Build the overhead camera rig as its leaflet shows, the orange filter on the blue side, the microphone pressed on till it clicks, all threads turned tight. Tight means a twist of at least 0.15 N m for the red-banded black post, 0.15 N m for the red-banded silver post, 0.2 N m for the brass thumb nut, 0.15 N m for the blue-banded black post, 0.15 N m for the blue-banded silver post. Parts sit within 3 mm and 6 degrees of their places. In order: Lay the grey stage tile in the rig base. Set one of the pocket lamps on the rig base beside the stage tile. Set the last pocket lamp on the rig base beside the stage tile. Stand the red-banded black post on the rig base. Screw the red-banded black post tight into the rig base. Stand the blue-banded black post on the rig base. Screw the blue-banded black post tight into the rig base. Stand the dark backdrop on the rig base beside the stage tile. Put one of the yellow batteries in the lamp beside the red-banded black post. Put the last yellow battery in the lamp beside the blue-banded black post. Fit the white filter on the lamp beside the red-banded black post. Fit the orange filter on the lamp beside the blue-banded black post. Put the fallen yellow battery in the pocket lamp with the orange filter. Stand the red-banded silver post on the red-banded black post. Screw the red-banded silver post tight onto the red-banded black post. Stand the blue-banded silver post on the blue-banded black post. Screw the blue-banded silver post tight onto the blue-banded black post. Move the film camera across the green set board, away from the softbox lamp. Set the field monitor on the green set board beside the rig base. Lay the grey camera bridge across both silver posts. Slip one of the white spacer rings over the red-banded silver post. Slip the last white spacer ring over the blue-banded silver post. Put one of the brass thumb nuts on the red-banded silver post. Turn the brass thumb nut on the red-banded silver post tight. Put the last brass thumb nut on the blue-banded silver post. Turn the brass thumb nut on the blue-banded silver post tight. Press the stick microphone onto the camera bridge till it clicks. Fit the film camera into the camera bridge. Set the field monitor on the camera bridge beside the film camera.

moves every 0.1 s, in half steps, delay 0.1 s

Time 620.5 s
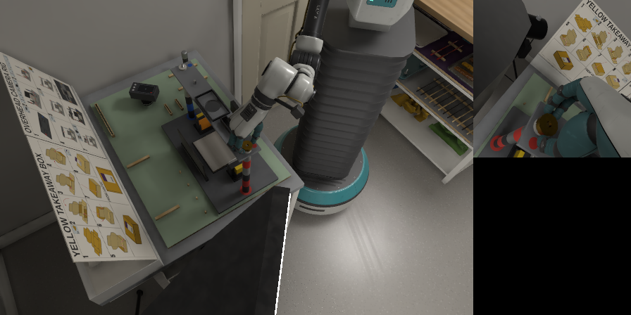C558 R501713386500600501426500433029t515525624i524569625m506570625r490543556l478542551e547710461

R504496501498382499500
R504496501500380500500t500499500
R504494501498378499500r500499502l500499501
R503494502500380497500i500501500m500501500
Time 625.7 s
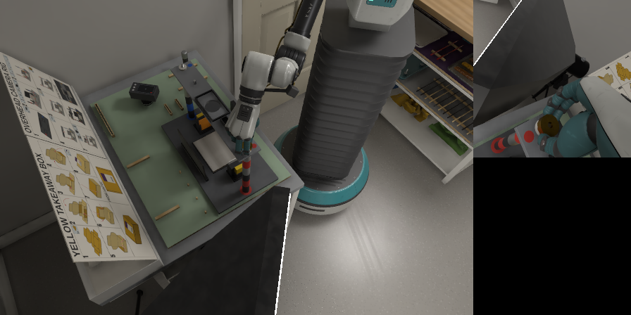C558 R502713386500600499454499411024t515527624i524566625m506566625r490541557l479540552e539712466

R502496501503622500500r500501499l500501500
R502496501502612501500
R503496502503596502500t501511497
R503496502502546501500t500505499i500499500m500497499
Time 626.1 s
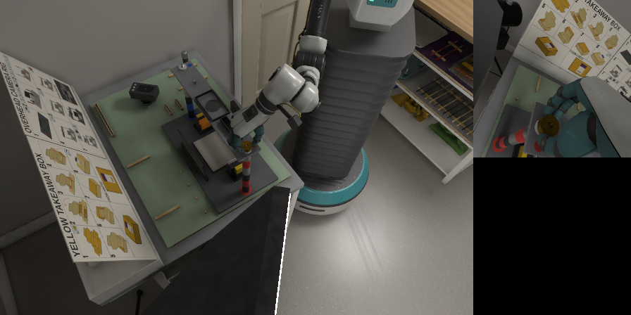C558 R501713386501600499404500473024t516527624i524565624m506566625r490542556l478542551e552706456

R502496504500482500500t500499500i500501500m500501500r500499500
R502496504500428500500t500498500i500502500m500502500l500499500
R502496504500396500500t500497500i500503500m500503500
R502496501500382500500
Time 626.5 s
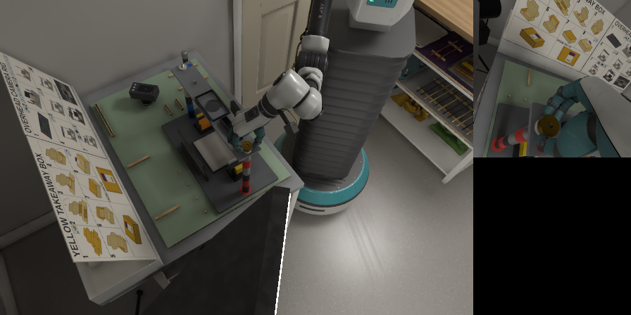C558 R502713386500600500404500473027t516525624i524567625m506567625r490542556l478541551e552706456

R502496501499378502500
R502496501499378502500m500502500r500500501l501500501
R504496501498380499500t499500500r500500504l501498503
R504496501498380499500i500501500
